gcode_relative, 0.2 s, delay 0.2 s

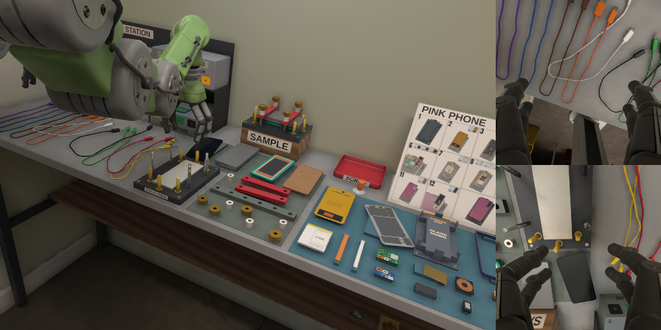R 608 75 98, 0 1 -100, -12 99 1, 78, tips 18 -47 147, 18 47 147, -18 46 147, -18 -47 147. L 496 480 145, 0 0 -100, 50 -87 0, 126, tips 18 74 147, 18 -74 147, -18 -74 147, -18 74 147. Base. Camera -100 -525 498, 77 43 -46, 54 -84 11

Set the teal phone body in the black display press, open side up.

T1 G91 G1 X0.0 Y0.0 Z0.0 A0.0 B0.0 C0.0 S78.5
